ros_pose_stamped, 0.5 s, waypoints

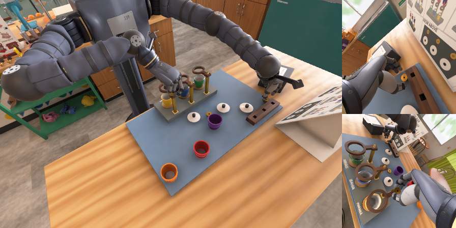R 479 -19 166, 0 -1 -100, 83 55 -1, 16, tips 19 30 124, 24 59 125, 6 62 125, -10 43 56, -22 42 51. L 699 343 53, 0 1 -100, 0 -100 -1, 36, tips 15 -21 124, 24 -72 125, 6 -72 126, -10 -40 66, -21 -39 60. Base. Camera 860 -269 589, -54 32 -78, 61 78 -10
right_pose: {position: {x: 0.4791, y: -0.0193, z: 0.1662}, orientation: {x: 0.473, y: 0.881, z: -0.005, w: 0.002}}
right_gripper: {position: 0.0155}
right_thumb: {thumb_x: 0.0188, thumb_y: 0.0299, thumb_z: 0.1242}
right_index: {index_x: 0.0243, index_y: 0.0589, index_z: 0.1254}
right_middle: {middle_x: 0.0064, middle_y: 0.0620, middle_z: 0.1255}
right_ring: {ring_x: -0.0099, ring_y: 0.0427, ring_z: 0.0557}
right_little: {little_x: -0.0218, little_y: 0.0419, little_z: 0.0508}
left_pose: {position: {x: 0.6992, y: 0.3427, z: 0.0531}, orientation: {x: -1.000, y: 0.002, z: 0.000, w: 0.003}}
left_gripper: {position: 0.0355}
left_thumb: {thumb_x: 0.0150, thumb_y: -0.0214, thumb_z: 0.1245}
left_index: {index_x: 0.0240, index_y: -0.0720, index_z: 0.1250}
left_middle: {middle_x: 0.0060, middle_y: -0.0718, middle_z: 0.1257}
left_ring: {ring_x: -0.0100, ring_y: -0.0400, ring_z: 0.0661}
left_little: {little_x: -0.0215, little_y: -0.0390, little_z: 0.0598}
base: {forward: 0.0000, left: 0.0000, turn_left: 0.000}

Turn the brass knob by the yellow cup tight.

right_pose: {position: {x: 0.4788, y: -0.0186, z: 0.1659}, orientation: {x: 0.455, y: 0.890, z: -0.002, w: -0.001}}
right_gripper: {position: 0.0289}
right_thumb: {thumb_x: 0.0152, thumb_y: 0.0215, thumb_z: 0.1239}
right_index: {index_x: 0.0249, index_y: 0.0679, index_z: 0.1250}
right_middle: {middle_x: 0.0063, middle_y: 0.0717, middle_z: 0.1254}
right_ring: {ring_x: -0.0099, ring_y: 0.0423, ring_z: 0.0575}
right_little: {little_x: -0.0216, little_y: 0.0409, little_z: 0.0528}
left_pose: {position: {x: 0.6991, y: 0.3433, z: 0.0534}, orientation: {x: -1.000, y: 0.002, z: 0.000, w: 0.002}}
left_gripper: {position: 0.0352}
left_thumb: {thumb_x: 0.0152, thumb_y: -0.0214, thumb_z: 0.1239}
left_index: {index_x: 0.0243, index_y: -0.0717, index_z: 0.1250}
left_middle: {middle_x: 0.0060, middle_y: -0.0717, middle_z: 0.1257}
left_ring: {ring_x: -0.0100, ring_y: -0.0401, ring_z: 0.0666}
left_little: {little_x: -0.0213, little_y: -0.0390, little_z: 0.0603}
base: {forward: 0.0002, left: 0.0000, turn_left: 0.000}
